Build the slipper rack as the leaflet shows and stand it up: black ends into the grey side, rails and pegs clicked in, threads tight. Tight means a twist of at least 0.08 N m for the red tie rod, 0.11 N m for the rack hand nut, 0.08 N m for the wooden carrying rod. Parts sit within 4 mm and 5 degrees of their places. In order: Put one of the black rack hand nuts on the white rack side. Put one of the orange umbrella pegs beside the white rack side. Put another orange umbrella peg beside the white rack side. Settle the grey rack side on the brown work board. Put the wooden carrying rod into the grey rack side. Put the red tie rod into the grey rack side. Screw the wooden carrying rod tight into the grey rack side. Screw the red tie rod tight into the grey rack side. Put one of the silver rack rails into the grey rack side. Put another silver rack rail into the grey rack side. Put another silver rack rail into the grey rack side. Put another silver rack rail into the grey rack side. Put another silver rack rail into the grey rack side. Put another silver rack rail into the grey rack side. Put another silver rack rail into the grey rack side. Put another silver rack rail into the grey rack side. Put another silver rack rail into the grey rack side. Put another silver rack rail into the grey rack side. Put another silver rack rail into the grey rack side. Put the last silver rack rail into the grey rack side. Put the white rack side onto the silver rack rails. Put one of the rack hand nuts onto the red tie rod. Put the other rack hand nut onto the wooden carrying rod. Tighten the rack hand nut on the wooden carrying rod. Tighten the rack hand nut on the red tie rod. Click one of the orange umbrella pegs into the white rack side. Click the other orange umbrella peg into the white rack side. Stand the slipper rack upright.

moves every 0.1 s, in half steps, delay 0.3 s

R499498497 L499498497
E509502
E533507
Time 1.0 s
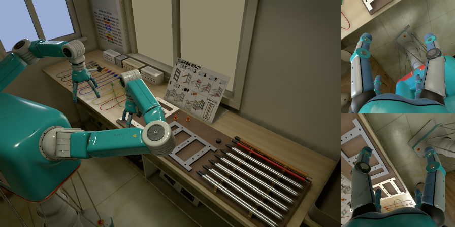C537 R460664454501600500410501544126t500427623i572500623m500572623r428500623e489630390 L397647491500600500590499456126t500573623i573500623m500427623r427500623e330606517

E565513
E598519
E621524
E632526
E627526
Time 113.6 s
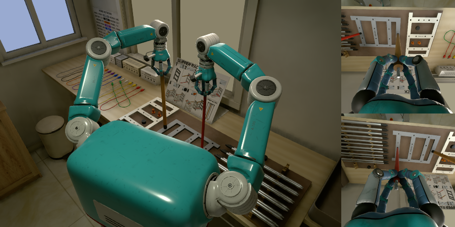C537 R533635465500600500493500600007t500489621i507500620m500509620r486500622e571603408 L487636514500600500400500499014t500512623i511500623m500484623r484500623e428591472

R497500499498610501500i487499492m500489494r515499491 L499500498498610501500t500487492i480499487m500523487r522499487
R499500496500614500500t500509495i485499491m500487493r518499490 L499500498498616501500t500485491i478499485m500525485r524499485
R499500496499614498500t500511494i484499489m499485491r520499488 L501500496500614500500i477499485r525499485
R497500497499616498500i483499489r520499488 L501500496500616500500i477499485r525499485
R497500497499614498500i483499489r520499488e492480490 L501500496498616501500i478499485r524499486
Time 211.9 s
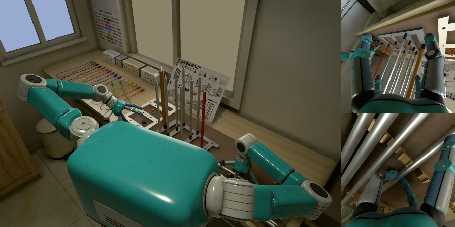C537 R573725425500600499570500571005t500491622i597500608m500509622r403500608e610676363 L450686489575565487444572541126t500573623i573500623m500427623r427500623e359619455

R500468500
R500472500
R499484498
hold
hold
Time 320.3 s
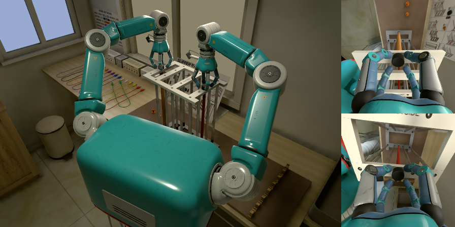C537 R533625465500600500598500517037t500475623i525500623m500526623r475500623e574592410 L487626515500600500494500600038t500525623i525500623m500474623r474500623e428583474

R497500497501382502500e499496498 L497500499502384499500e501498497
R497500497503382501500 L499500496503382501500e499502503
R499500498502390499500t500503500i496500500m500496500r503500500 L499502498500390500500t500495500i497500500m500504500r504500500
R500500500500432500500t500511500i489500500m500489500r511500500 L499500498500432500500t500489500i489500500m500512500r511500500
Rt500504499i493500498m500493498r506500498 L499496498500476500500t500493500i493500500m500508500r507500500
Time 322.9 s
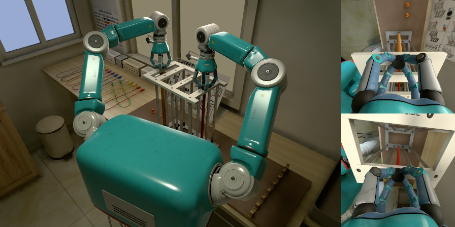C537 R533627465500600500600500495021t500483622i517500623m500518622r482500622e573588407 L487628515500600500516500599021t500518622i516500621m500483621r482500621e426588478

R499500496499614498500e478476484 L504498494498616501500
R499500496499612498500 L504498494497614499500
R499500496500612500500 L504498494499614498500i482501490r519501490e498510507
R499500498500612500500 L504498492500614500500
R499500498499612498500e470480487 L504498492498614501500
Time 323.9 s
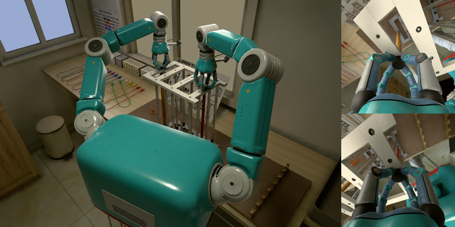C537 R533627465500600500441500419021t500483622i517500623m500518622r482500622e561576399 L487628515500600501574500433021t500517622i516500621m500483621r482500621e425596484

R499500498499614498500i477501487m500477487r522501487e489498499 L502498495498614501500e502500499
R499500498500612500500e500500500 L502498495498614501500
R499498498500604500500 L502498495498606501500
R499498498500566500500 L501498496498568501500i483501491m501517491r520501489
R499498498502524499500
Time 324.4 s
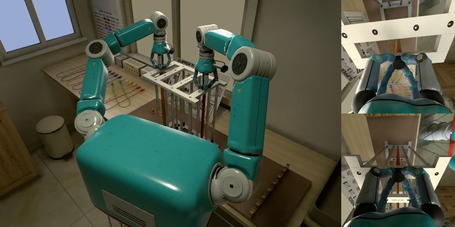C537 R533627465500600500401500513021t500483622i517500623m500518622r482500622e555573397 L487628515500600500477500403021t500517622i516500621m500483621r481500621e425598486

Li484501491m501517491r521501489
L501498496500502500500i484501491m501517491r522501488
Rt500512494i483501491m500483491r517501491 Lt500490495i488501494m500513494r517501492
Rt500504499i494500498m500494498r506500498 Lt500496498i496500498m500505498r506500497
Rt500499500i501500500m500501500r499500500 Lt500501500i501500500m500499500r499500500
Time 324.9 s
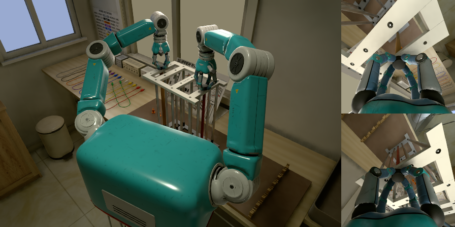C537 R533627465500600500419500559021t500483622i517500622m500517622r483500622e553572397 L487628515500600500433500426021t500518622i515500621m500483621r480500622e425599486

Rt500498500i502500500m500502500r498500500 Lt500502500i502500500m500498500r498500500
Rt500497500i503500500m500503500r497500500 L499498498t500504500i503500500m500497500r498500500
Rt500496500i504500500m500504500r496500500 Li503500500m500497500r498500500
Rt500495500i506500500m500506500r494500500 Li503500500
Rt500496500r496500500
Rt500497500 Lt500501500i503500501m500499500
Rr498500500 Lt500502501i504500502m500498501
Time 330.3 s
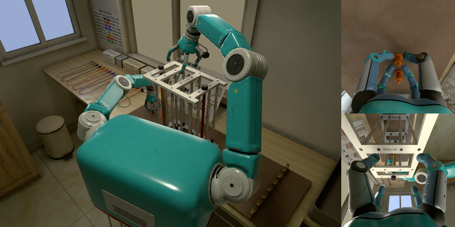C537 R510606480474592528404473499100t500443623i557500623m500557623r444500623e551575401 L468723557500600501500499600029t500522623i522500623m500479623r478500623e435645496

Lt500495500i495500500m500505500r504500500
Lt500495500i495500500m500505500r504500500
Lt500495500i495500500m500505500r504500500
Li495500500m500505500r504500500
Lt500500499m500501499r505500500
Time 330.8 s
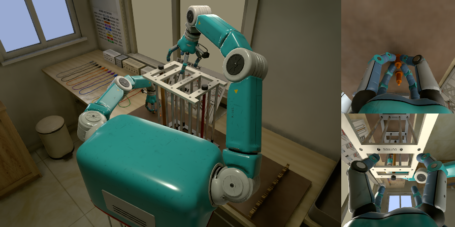C537 R510606480474592528404473499100t500443623i557500623m500557623r444500623e551575401 L468724557500600501500499600014t500513623i515500623m500486623r484500623e435647496

Lt500500499i500500499r505500500
Lt500495497i495500497m500506497r503500498
Lt500490496i488500494m500513494r508500495
Lt500489495i486500493m500515493r510500494
hold
L499494498
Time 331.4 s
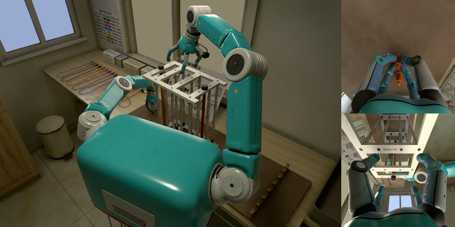C537 R510606480474592528404473499100t500443623i557500623m500557623r444500623e551575401 L468723557500600501500499600010t500511623i512500623m500487623r488500623e435646496

L499482498
L499464498
L498442494e487452505
Re503500501 L499424490498502501500e485438501
L501406483496500501500
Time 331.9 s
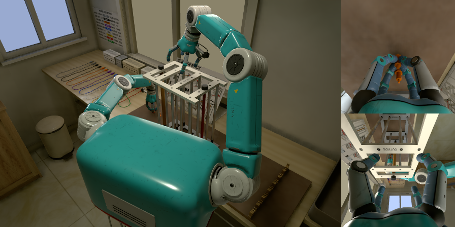C537 R510606480474592528404473499100t500443623i557500623m500557623r444500623e551575401 L468721557500600501500499600009t500510623i511500623m500488623r488500623e435645496

L501398472494500500500
L500384468496500499500t500490495i487500493m500514493r511500494
L497382461496500501500
L498380458496500501500
L498384456i486500492m500515492r512500494
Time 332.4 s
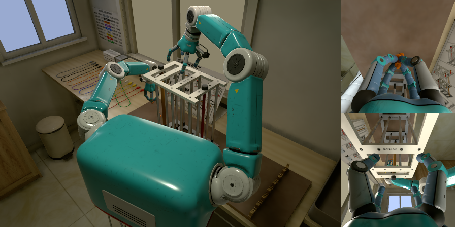C537 R510606480473592528404473499100t500443623i557500623m500557623r444500623e551575401 L468698553500600499500501600009t500510623i511500623m500488623r488500623e429628496

L497386454t500489494i484500491m500517491r513500492
L497384453t500487493i483500490m500518490r515500491
L496384451t500489495i485500492m501516492r512500493e476438468
L497386448499500498500t500490495i487500493m501514493r510500494e478440465
L496388446501500497500t500491495r509500495
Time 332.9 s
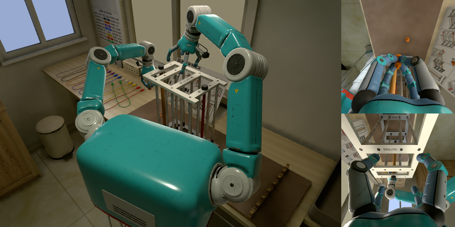C537 R510606480474592528404473499100t500443623i557500623m500557623r444500623e551575401 L467667541500600497500503600008t500510623i511500623m500488623r489500622e420608490

L495390442504500499500m501514493
L498394437504500499500m501514493r510500495
L500400430504500499500
L506414420
L513434413503502501500
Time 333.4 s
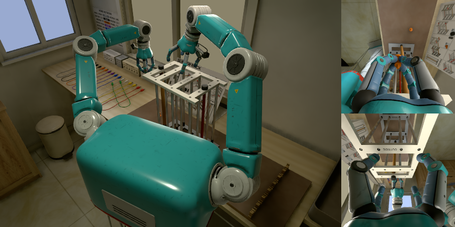C537 R510606480474592528404473499100t500443623i557500623m500557623r444500623e551575401 L467636526501600499500501600008t500510623i511500623m500488624r489500622e412592481

L518464416
L517490427500502500500e490480476
L513512451
L507522472
L504522488
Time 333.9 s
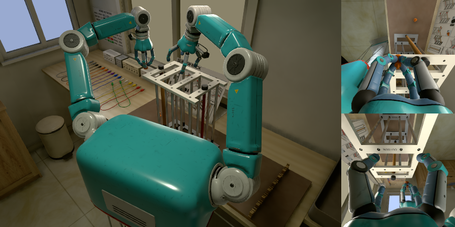C537 R510606480474592528404473499100t500443623i557500623m500557623r444500623e551575401 L470620504501600502502498600009t500510623i511500623m500488624r488500622e407583472

L501516496
L499510498
L499506498
hold
L500502500t500490495i486500493m501515492r512500494
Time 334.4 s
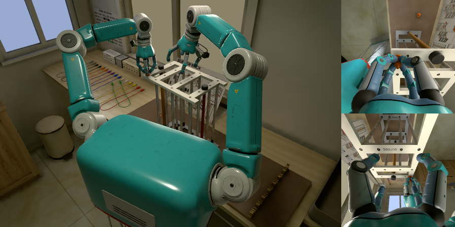C537 R510606480474592528404473499100t500443623i557500623m500557623r444500623e551576401 L471625499501600501502499600009t500510623i511500623m500488624r488500622e405582470

Lt500489494i484500491m501517491r513500493
Lt500487493i483500490m501518489r515500491
Lt500488494i487500493m501518490r510500495
Lt500498499i497500499m501508496r501500500
Lt500521506i529500507m501483505r473500507
Lt500545505i567500498m500459505r433500498
Lt500557500i576500489m500450503r426500491
Lt500538497i558500483m500454497r436500480
Lt500524494i530500485m500468494
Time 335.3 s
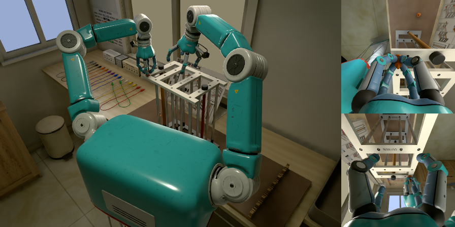C537 R510606480474592528404473499100t500443623i557500623m500557623r444500623e551576401 L471625499501600501502499600012t500513625i514500625m500488624r486500624e405583470

Lt500511496
Li509500493m500491497
Lt500499499i507500494m500501498
L497496499500500494500t500488499m500511499r499500499
L497496497499500485500
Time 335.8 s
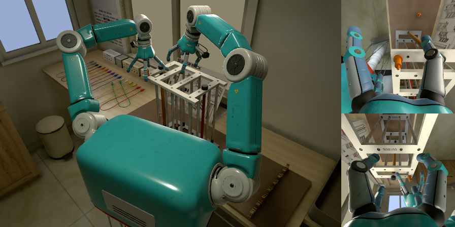C537 R510606480474592528404473499100t500443623i557500623m500557623r444500623e551576401 L471626499501600501502499600126t500570625i589500614m500430625r406500611e405583470

L495496498499502479500t500489499m500510499
L495496498498502475500t500493500m500511500
L495496498497500472500t500494500m500512500
L495496498497500472500t500495500m500512500
L495498498499500471500t500495500m500512500
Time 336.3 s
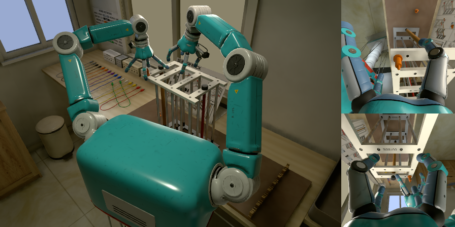C537 R510606480474592528404473499100t500443623i557500623m500557623r444500623e551576401 L471626499510599501502499600107t500560623i596500608m500439623r405500610e400584470

L496500499500500468500t500494500m500512500
L496498499500500468500t500492500m500512500
L495498498499500471500t500492500m500512500
L497500497499500471500t500492500m500512500
L497500499498500469500t500492500m500512500
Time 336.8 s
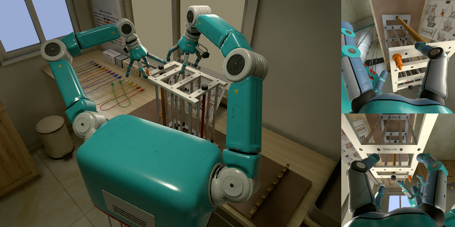C537 R510606480474592528404473499100t500443623i557500623m500557623r444500623e551576401 L471625499538593499502500600082t500552623i596500608m500456623r405500610e387592469

L496500499498500469500t500489500m500512500
L496500499500500470500t500488500m500505500
L497500497500500470500t500488500m500506500
L497500497499500471500t500488500m500504500
L497502499499500471500t500497500m500503499
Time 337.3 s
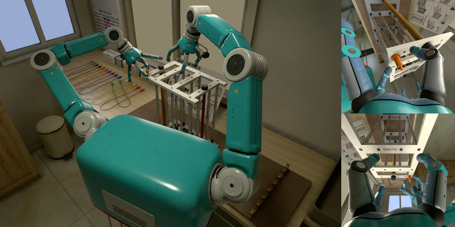C537 R510606480474592528404473499100t500443623i557500623m500557623r444500623e551576401 L471625499562578498502500600053t500539623i596500608m500472623r405500610e375601466

L497502499500500468500t500496499i499500501m500510497r500500499
L497500497500500468500t500495500i500500501m500501500r499500499
L497500497499500471500t500495498m500505498
L499502496499500471500t500498500m500497501
L499502498498500469500t500499499m500502499
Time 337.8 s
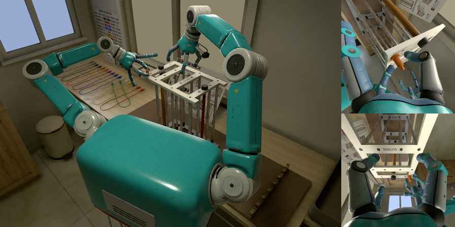C537 R510606480474592528404473499100t500443623i557500623m500557623r444500623e551576401 L470626499582557498502500600033t500526623i596500608m500479623r405500610e367609462

L497500499500500468500t500495498i497500502m500507497r499500499
L497500499500500470500t500500501i500500499m500501500r498500498
L499500498499500471500t500497499i498500501m500505498r499500499
L499502496499502471500t500502502i502500498m500494503r497500497
L499502498500500470500i502500499
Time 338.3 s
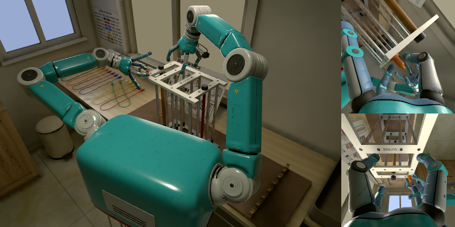C537 R510606480474592528404473499100t500443623i557500623m500557623r444500623e551576401 L470626499595531498502500600024t500521622i596500609m500483621r406500611e361615457

L499502498500500468500
L499500498500500468500m500497501r498500498
L499500498500500470500
L499500498500500470500
L499498498499500473500r498500498
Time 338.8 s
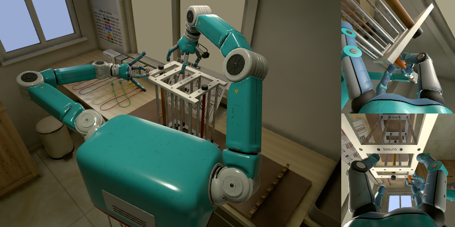C537 R510606480474592528404473499100t500443623i557500623m500557623r444500623e551576401 L470627499600504497503500600027t500521623i597500608m500481623r407500611e360617456

L499498498499500479500
L499498498501500483500r498500498
Lr496500496
hold
L499498498499500498500
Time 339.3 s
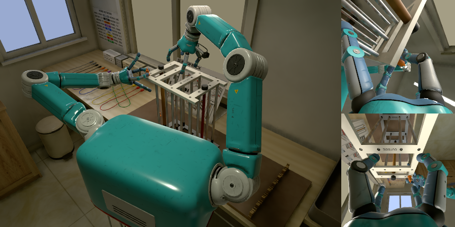C537 R510606480474592528404473499100t500443623i557500623m500557623r444500623e551576401 L470627499598479498502500600028t500521623i597500608m500480623r408500612e362617460

hold
hold
hold
hold
L500498500
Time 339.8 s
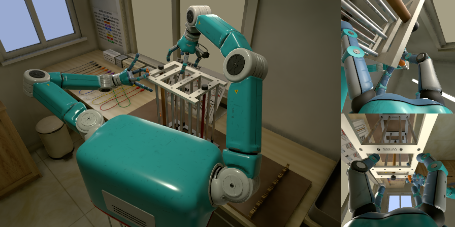C537 R510606480474592528404473499100t500443623i557500623m500557623r444500623e551576401 L470627499596474498502500600028t500521623i597500608m500480623r408500612e362617461

L499500503
L499500503
L499500503t500495500m500505500
hold
Lt500495500m500505500
Lt500495500m500506500
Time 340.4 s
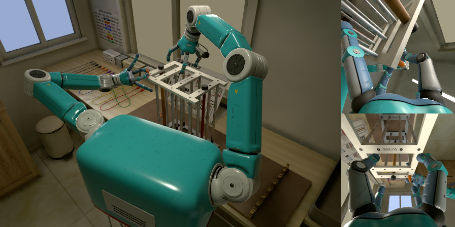C537 R510606480474592528404473499100t500443623i557500623m500557623r444500623e551576401 L470627500597474498502500600028t500521623i597500608m500480623r408500612e363617461

Lt500495500m500506500
Lt500495500m500506500
Lm500503499
Lt500496498i499500501m500506497r496500497
Lt500493495i497500503m500511493r499500499
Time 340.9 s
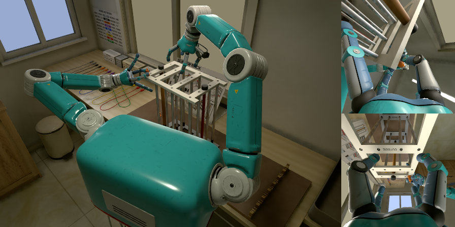C537 R510606480474592528404473499100t500443623i557500623m500557623r444500623e551576401 L470627500597474498502500600014t500514623i597500608m500486624r408500612e363617461

Lt500491494i494500505m500514492r502500502
L499496498i494500505r506500504
L497484499i494500505r505500504
L496472499503500501500i495500504r505500504
L494466500511496502500i495500504r506500504
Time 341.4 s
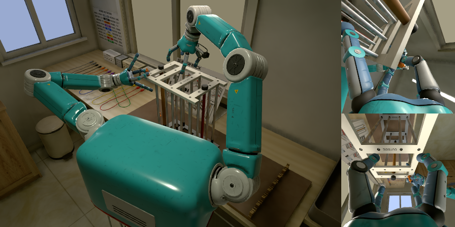C537 R510606480474592528404473499100t500443623i557500623m500557623r444500623e551576401 L470627500597474498503500600009t500512623i594500610m500489623r407500611e363617461

L491466499525494504500
L495472498546490505500
L497482499566486507500i498500501r503500502
L498488501582486510500r504500502
L498494501591486511500
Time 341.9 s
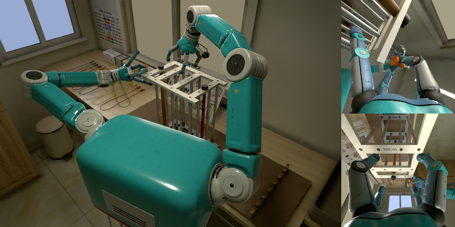C537 R510606480474592528404473499100t500443623i557500623m500557623r444500623e551576401 L469621500597476497500491600009t500511622i587500616m500489623r416500618e361617458

L499496498595486512500i497500501r502500501
L499496498595490512500i496500502r502500501
L499496498595494512500
L499498498597496513500i495500503r502500501
L497498499597498511500
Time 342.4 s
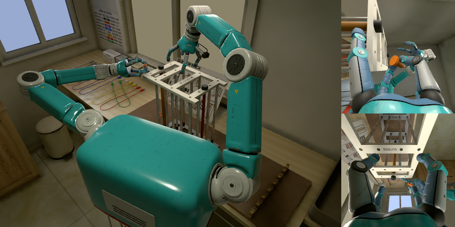C537 R510606480474592528404473499100t500443623i557500623m500557623r444500623e551576401 L469619500599488497493423563009t500511622i584500618m500489623r421500620e359617456

L497496499595502512500
L500496500595506512500
L502496499597508511500
L501496497597510511500
L499496498595514512500
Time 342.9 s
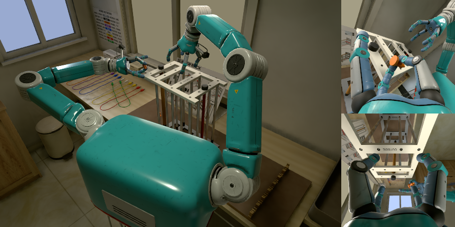C537 R510606480474592528404473499100t500443623i557500623m500557623r444500623e551576401 L468619500600504497503403477009t500511622i578500621m500489623r422500621e359616455

L498496501593518513500
L503498508584518511500
L507498521568520508500
L512498536553522505500e531480534
L522500552532522502500e548470547
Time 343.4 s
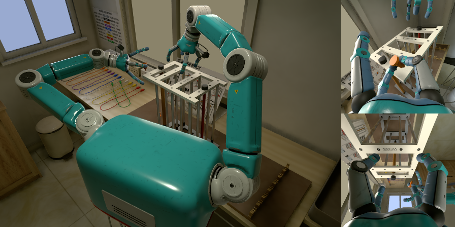C537 R510606480474592528404473499100t500443623i557500623m500557623r444500623e551576401 L469619500598519497505461408009t500511622i577500622m500489623r422500621e360615456

L531500561517520501500e562470559
L541502564508520499500e575478565
L550502559506522500500e581498572
L559500550506522500500e582522573
L564502539504520499500e582532567
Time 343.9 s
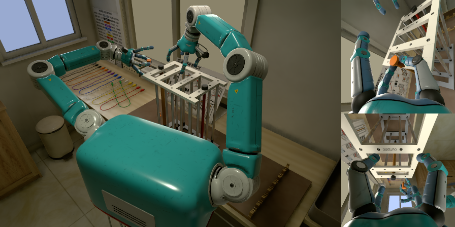C537 R510606480474592528404473499100t500443623i557500623m500557623r444500623e551575401 L474619511596526488486503401009t500511622i577500622m500489623r422500621e371609467

L567502530501518497500e583532558
L564502520499514498500
L551502512496510501500
L532502506492506503500e543518519
L516500503491500503500e522520514
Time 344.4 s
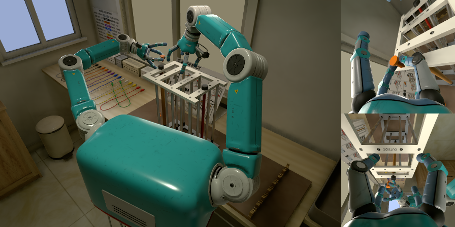C537 R510606480474592528404473499100t500443623i557500623m500557623r444500623e551576401 L490620524592526469466507406009t500511622i577500622m500489623r422500621e394614486

L504500501492498503500e503512503
L499496498496498501500e498504501
hold
hold
hold
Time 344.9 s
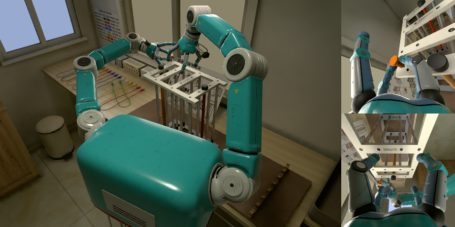C537 R510606480474592528404473499100t500443623i557500623m500557623r444500623e551576401 L498621527589526463462501408009t500511622i577500622m500489623r422500621e404618491

hold
hold
hold
L496504501t500485491i502500499m500521487r500500499
L495508504499500498500t500477484m500532475
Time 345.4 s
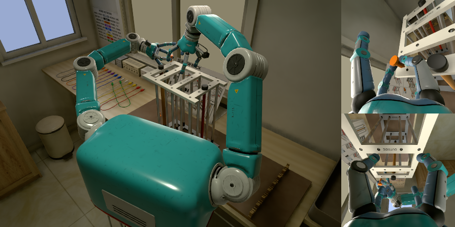C537 R510606480474592528404473499100t500443623i557500623m500557623r444500623e551575401 L498622526589526463462500407009t500511622i577500622m500489623r422500621e404618491

L497508503t500474481i501500499m500535470r501500500e499516504
L500506500e499518504
L499506498t500475481r501500501e496514501
L499506496i498500501r502500501e499510504
L499504498e499512503
